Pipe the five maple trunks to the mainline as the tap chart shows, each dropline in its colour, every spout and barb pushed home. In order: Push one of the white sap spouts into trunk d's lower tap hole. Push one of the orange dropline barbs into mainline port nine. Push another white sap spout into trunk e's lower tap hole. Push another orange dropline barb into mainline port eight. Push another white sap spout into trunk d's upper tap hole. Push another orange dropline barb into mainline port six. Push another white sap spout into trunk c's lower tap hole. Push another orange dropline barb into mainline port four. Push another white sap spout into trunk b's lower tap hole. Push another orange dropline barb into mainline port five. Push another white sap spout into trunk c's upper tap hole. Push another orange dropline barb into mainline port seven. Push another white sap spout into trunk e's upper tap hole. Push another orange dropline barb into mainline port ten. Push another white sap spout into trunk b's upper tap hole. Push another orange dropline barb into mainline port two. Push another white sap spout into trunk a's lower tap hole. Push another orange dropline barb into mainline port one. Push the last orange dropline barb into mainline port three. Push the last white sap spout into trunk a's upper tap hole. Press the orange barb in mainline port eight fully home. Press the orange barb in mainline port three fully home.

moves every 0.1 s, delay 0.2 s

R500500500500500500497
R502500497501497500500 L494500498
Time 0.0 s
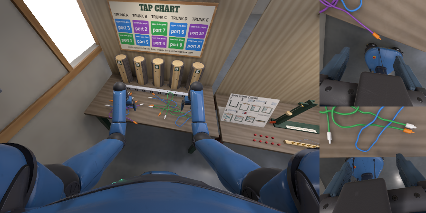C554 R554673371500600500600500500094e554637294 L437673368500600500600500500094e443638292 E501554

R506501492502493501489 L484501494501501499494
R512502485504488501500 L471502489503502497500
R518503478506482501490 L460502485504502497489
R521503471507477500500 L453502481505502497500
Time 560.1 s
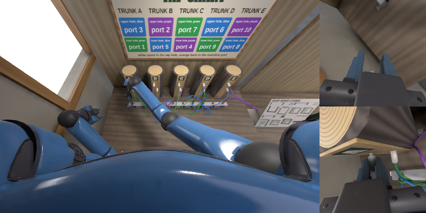C562 R436667385457575550587549501014e513625296 L404654318498587550554543428036e449650243 E500562

R500499507
hold
R501499507
hold
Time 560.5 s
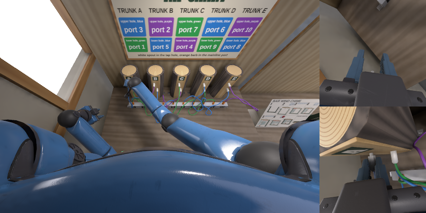C562 R436667383457574551587549501014e514626293 L404655317498587550554543427036e449650241 E500562

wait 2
R500499505
R500499504
R501499503
hold
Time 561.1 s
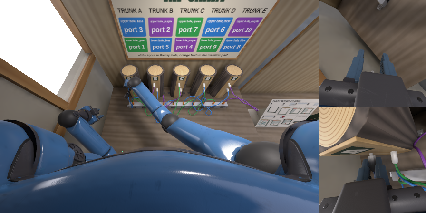C562 R436667383457574552587550501014e514626293 L404655317498587550554543427036e449650241 E500562

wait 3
R500499504
R501499504
hold
R500500504
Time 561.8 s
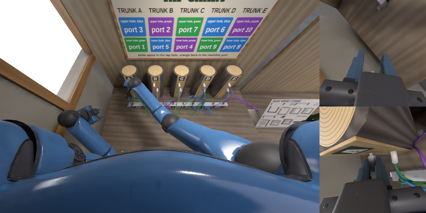C562 R436667383457574552587550501014e514626293 L404655317498587550554543427036e449650241 E500562

R500499505
R500498504
hold
R501499505
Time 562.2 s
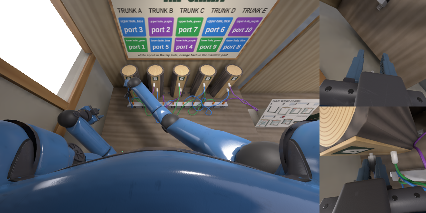C562 R436667384457574552587550501014e514626293 L404655317498587550554543427036e449650241 E500562

R502498505
R502499504
hold
R502500505
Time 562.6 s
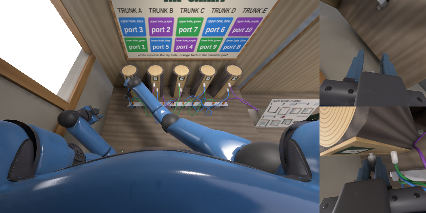C562 R437667383457574552587550501014e514626293 L404655317498587550554543427036e449650241 E500562

R502501505
R501501504
hold
R500502505
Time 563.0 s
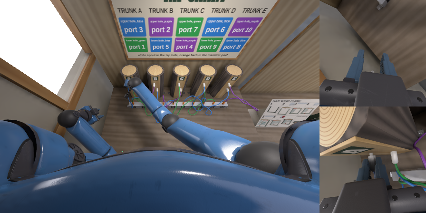C562 R436667384456573552587550502014e514626293 L404655317498587550554543427036e449650241 E500562

hold
R499501504
hold
R498501505
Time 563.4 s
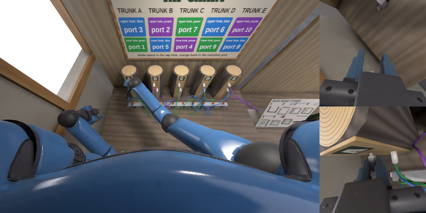C562 R436667384457573552587550502014e514626293 L404655317498587550554543427036e449650241 E500562

R498500505
R498499504
R499499504
R499498504
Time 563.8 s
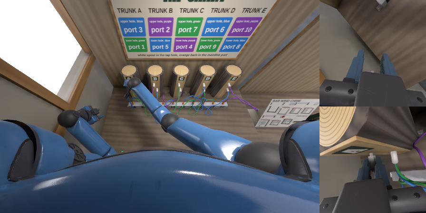C562 R436667384457574552587550501014e513626293 L404654317498587550554543427036e449650241 E500562

hold
R500497504
hold
R501497504
R502497504
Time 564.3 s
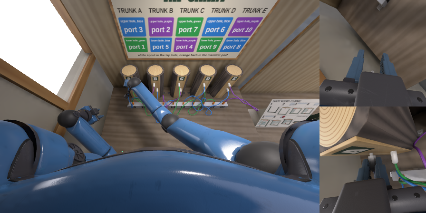C562 R436667383457574552587550501014e514626293 L404655317498587550554543427036e449650241 E500562

R503498504
hold
R504498504
R504500504
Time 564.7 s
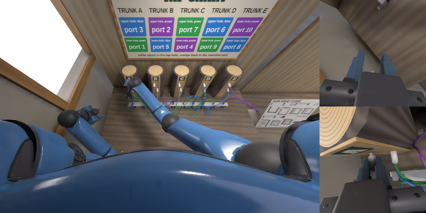C562 R437667383457574552587550501014e514626292 L404655317498587550554543427036e450650241 E500562

R504500505
R504501505
R504502504
R504503505
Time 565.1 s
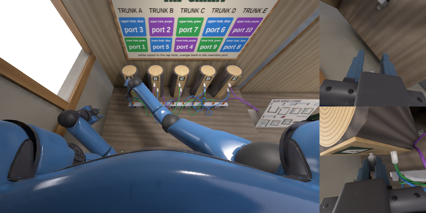C562 R437667384456573552586550502014e515627293 L404655317498587550554543427036e450650241 E500562

R503504505
R503505505
R502505504
R501506504
R501507505
